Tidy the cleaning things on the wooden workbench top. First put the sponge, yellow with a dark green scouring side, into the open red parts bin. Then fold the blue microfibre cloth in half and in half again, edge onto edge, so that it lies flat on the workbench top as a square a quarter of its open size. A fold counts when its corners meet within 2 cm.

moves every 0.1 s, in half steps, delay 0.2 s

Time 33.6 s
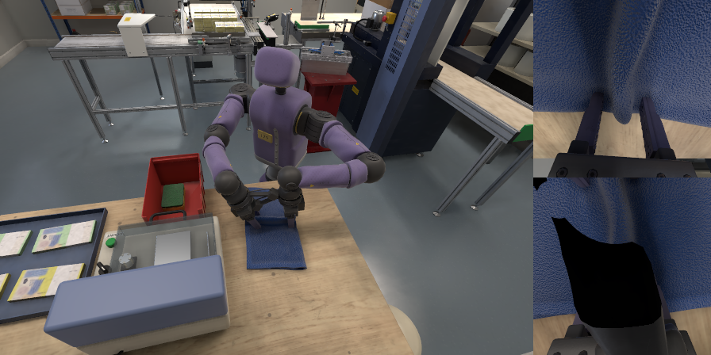C545 R502664365545589503507500400038e466625418 L526665367512599501493499600036e576616378

R499500504500500500490 L501502506500500500490
R499502504500500500490 L502502504500500500490
hold
hold
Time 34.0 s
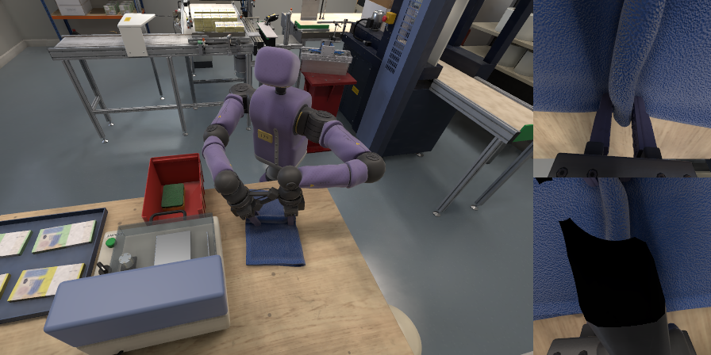C545 R502664365545589503507500400019e465625418 L526665367511599501493499600018e576616378

hold
R501484516502502501500 L502486511501502498497
R503464527502504501500 L505464521501504498497
R506438541503504500496 L507440532503506500500
R508420552504506501509 L508422545503508500500
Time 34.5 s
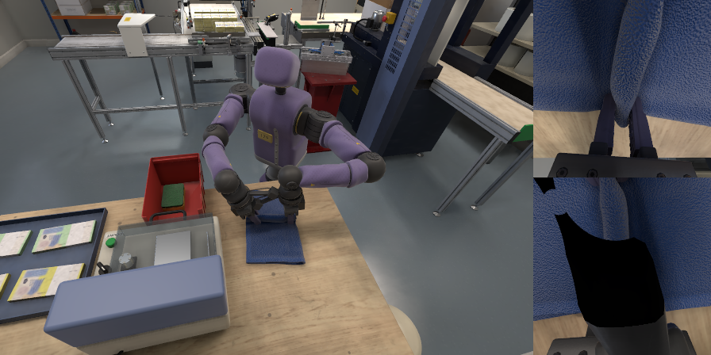C545 R502663366545589503506500400012e464625419 L527664367512599502493499600013e576615378

R508420562506508502500 L509420553504508498500
R508442552504506501500 L510442546504506498500
R503474527 L504474522
L501494506
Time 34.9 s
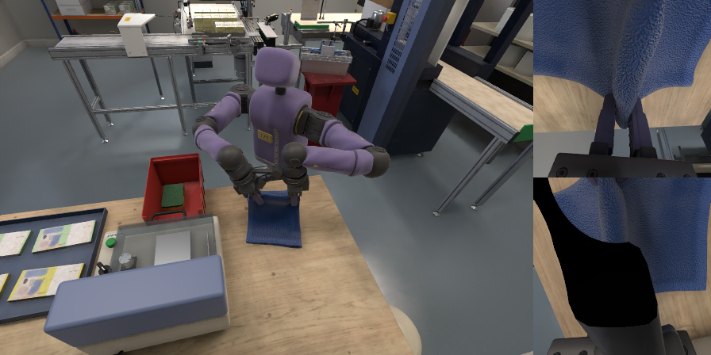C545 R504648375544590503501503400012e456619422 L529649376512599503498497600013e578610380

hold
R499498504
hold
R500498507
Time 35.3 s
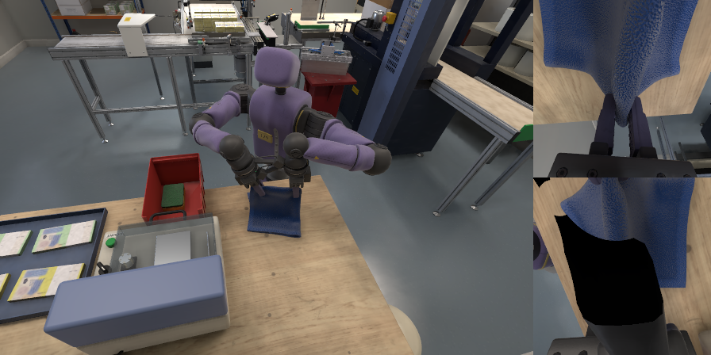C545 R504645378544590504500504400012e455618422 L529646378512599504499496600013e578609380

R502490518500502500500 L501488516500502500500
R506476533503506500500 L505476531503506500500
R508462555503510500500 L508464547504510501500
R511454571506512499500 L511454561506512499500
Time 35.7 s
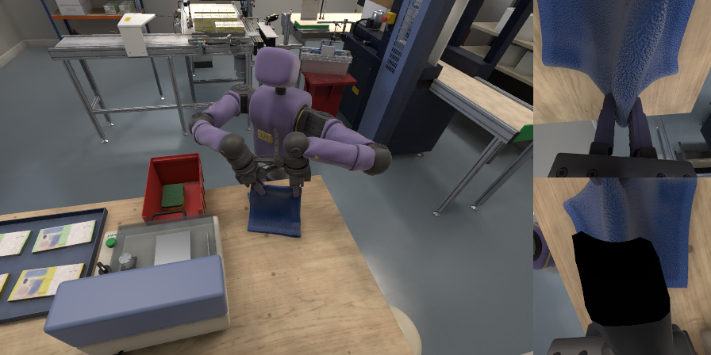C545 R505644379544590503500504400012e454618423 L529645379512599504500496600013e578609381

R513454582508512499500 L512454570506512499500
R515458584508514499500 L514458571507514500500
R516462582508514499500 L514462571510516500500
R514464578508512499500 L513466565508514499500
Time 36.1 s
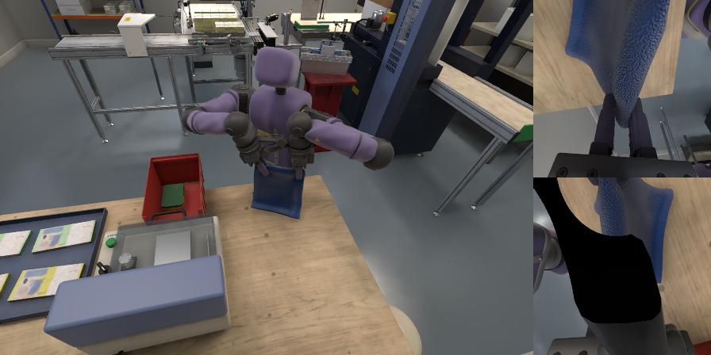C545 R507636393545589503491508401012e448614427 L532636391513599506508493599013e579605382

R509472560506510499500e482458526 L509474550506510499500
R506482541503506500500e483448532 L505482535506506499500
R502490521503504500500e495466518 L502490518
Re498490506 L500496507
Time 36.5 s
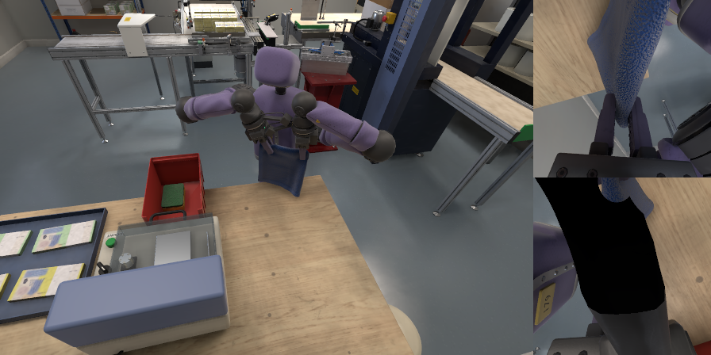C545 R510629407546589503482512402012e443607432 L535630403514599509517489598013e578600383

hold
L500500503500502500500
hold
L499498504
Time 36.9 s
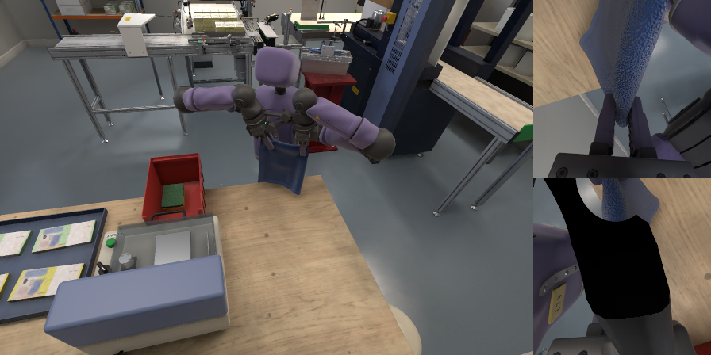C545 R511627411546589503480513403012e442602435 L535628406514598511519486597013e578600383

hold
hold
hold
R499500502
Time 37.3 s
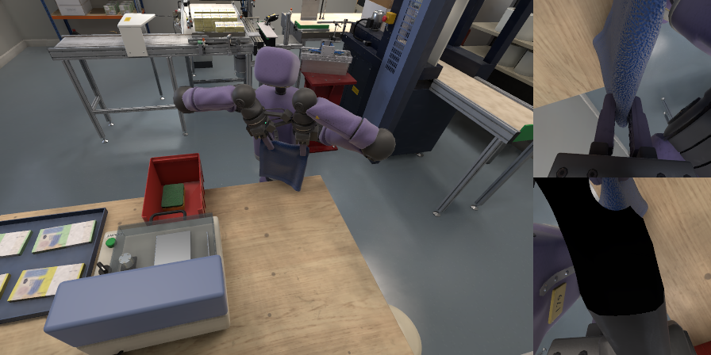C545 R511627411546589503480513403012e442602435 L535628406514598511520487597013e578600383

hold
R499498502
hold
hold
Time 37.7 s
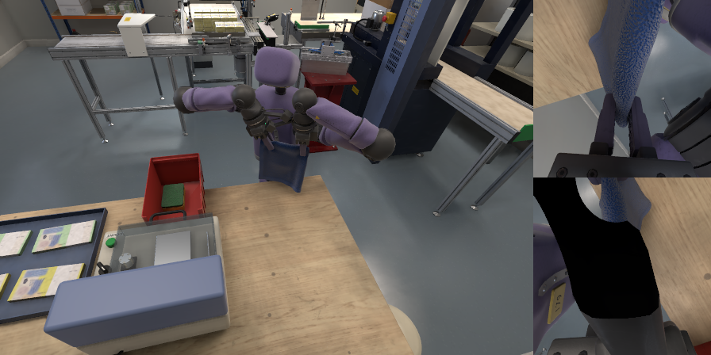C545 R511627411546589503480513403012e442602435 L535628406514598511519487597013e578600383

hold
hold
hold
hold
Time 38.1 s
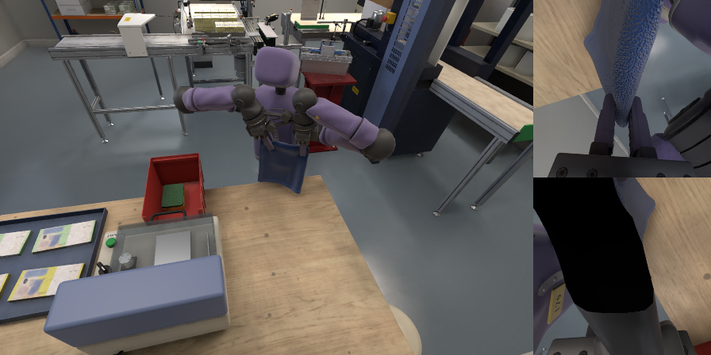C545 R511627410546589503480513403012e442602435 L535628406514598511519487597013e578600383

hold
hold
hold
hold
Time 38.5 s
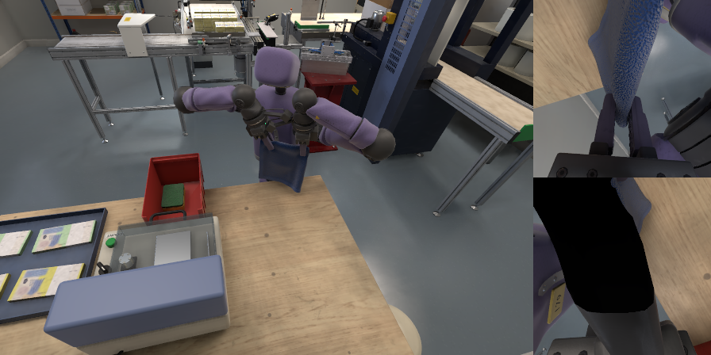C545 R511627410546589503480513403012e442602435 L535628406514598511519487597013e578600383

R499502502 L499500502
R496510488 L496508488
R493518471497498500500 L493518471497500500500
R491528457 L491528457
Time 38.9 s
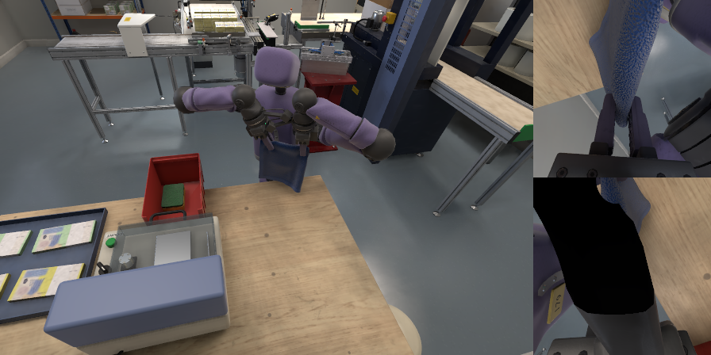C545 R511627410546589503480513403012e442602435 L535628406514598511520487597013e578600383

R489536449496500499500 L489536449494500501500e506522495
R489540446494500501500 L490540444
R488540448494500501500 L489540446494502501500
R489542449494500501500 L488544448493500503500
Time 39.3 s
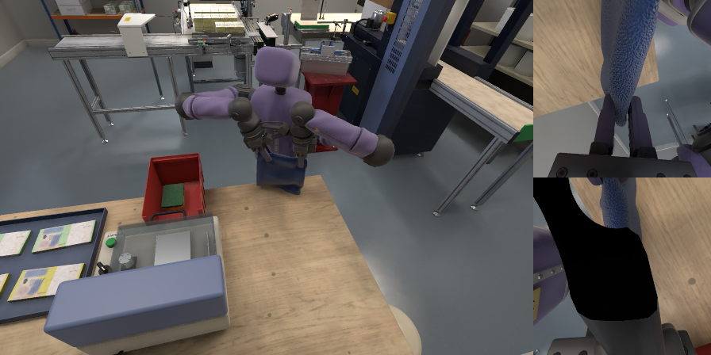C545 R509634401546589502481512403012e444607432 L533634396514599509519488597013e579604382

R490546452494502501500 L488546450492500501500
R490548452493502503500 L490548452
R489550453492500501500 L489550453494500501500
R490552454493500500500 L490550454492500501500
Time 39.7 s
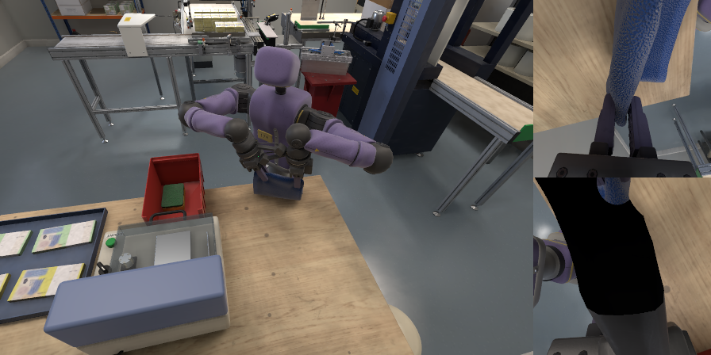C545 R507643389545589499481509402012e446612428 L531644384513599506519492598013e579609381

R490550454494500501500 L490550454492502501500
R490544452494502501500 L488544450493502503500
R489538446494502501500 L489538446493500503500
R489524446494500501500 L489524446
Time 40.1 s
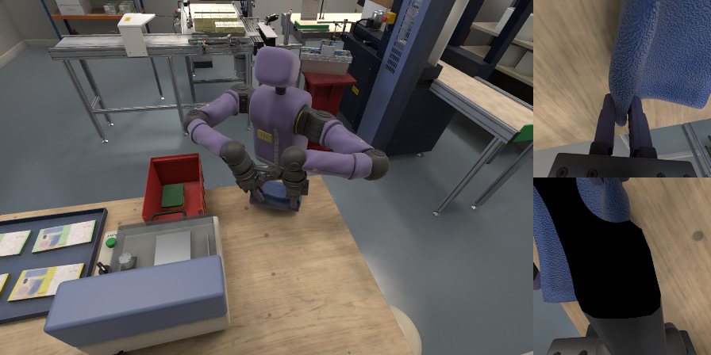C545 R504655378545589496482504402012e450618425 L529656373513599502520495598013e578614379

R490512452494500501500 L490512452494500501500
R493504468 L491504464
R495500482 L494500481
R497498493 L497498493
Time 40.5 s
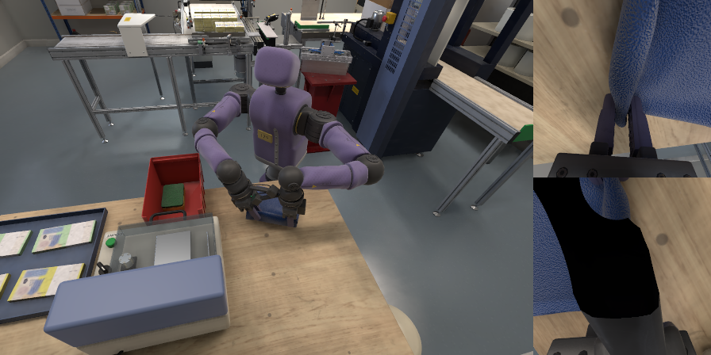C545 R502661366544589493481502402012e458621421 L527662361512599499519498598013e575617378

hold
hold
hold
R498498499497500500540 L498498499497500500540
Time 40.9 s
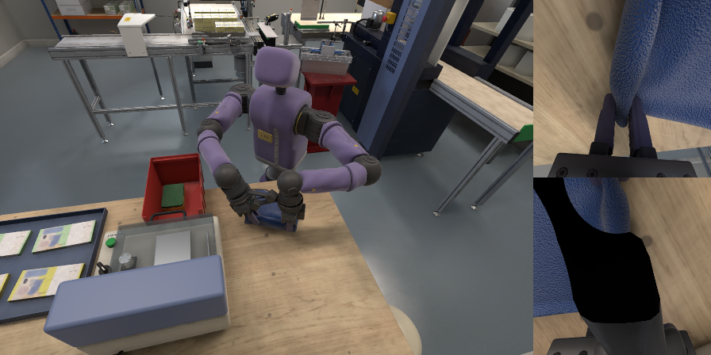C545 R501661363544589492481501402012e461621420 L526662358511599498519499598013e573617377

R499496494497500500540 L497496493497500500540
R497494493500500500540 L497494490500500500540e487490494
R497492493500500500540 L497492490500500500540
R497484493500500500528 L497484493500500500528
R497474498 L498474496
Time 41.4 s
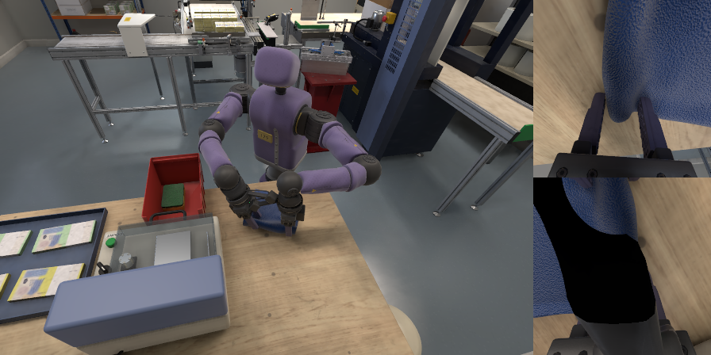C545 R501661361544589492481500402040e463621419 L525661356511599498519500598040e573616377

R499460504 L500458503
R499448509 L501448516
R490440518 L508464545498500499500
R482438526 L516486572
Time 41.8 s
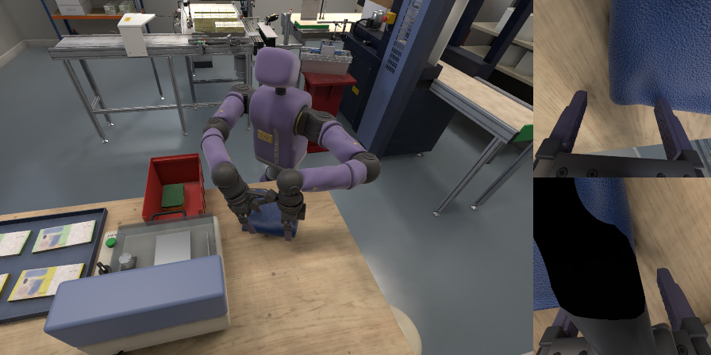C545 R501655359544590492481501402068e466618418 L525656355511599498519500598068e572613377

R470440535 L520498583
R464446541 L519508581500502500500
R463450542 L513530562
R465454539 L509548540500500500500
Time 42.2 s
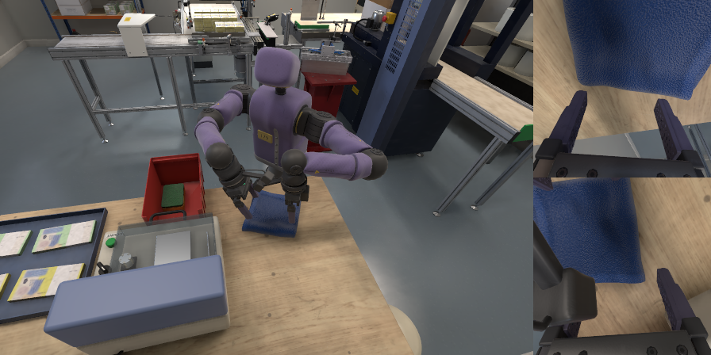C545 R497642363544590492481500402068e461611420 L528651367512599497519501598068e577612379

R473468528500500500500 L504546522
R485480519 L501532508
R492490511 L502516504
hold
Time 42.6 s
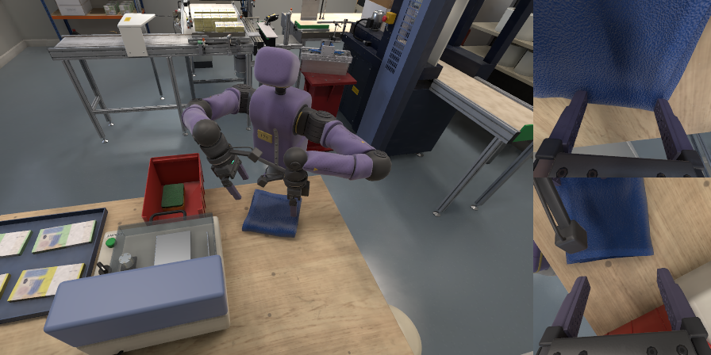C545 R490633370544590491481500402068e452607425 L530660377511599496520501598068e581616381

R501498506
hold
hold
R499500504
Re505504496 Le496488499
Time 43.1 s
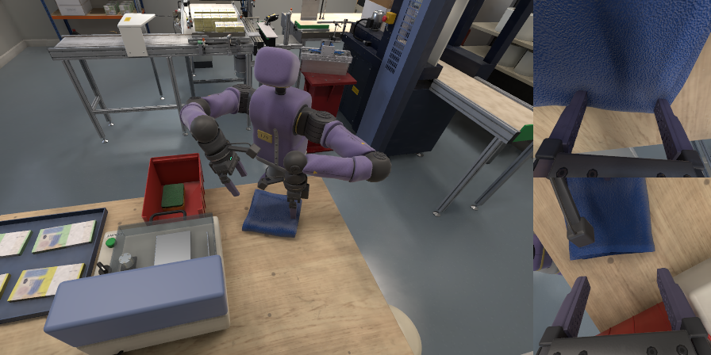C545 R489631371544590492481500402068e452606426 L531662377511599497520501598068e581617381

L498498503e497478500
Le493476500
Le494474501
Le496472502
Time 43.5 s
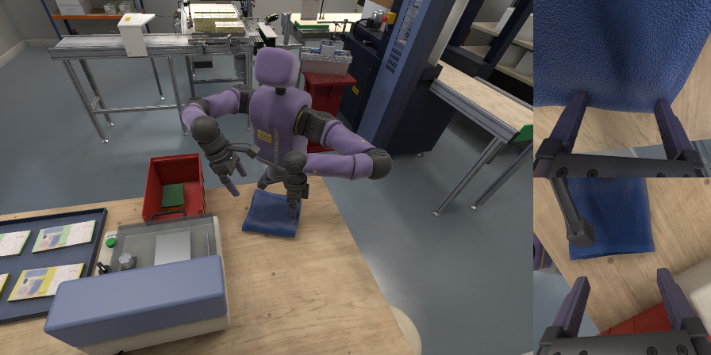C545 R489631371544590492481500402068e452607426 L530662377512599496520501598068e581614381

L500492503e493474503
L500476503e498480503
L501456506e499482504
L506436512
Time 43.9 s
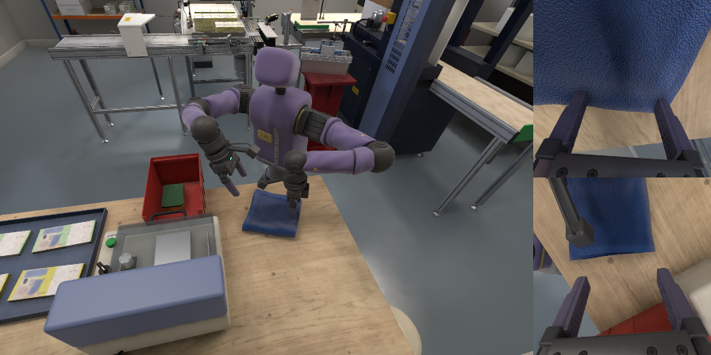C545 R489631371544590492481500402068e452606426 L531660377512599497520501598068e581608382

L513426519
L523426530
L529432539
L532436542
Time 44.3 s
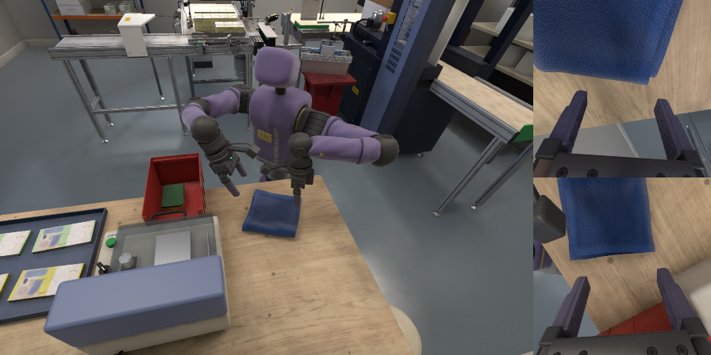C545 R489631371544589492481500402068e452606426 L533647379511599496520501598068e583604384

L528444537
L519460528
L512476518
hold
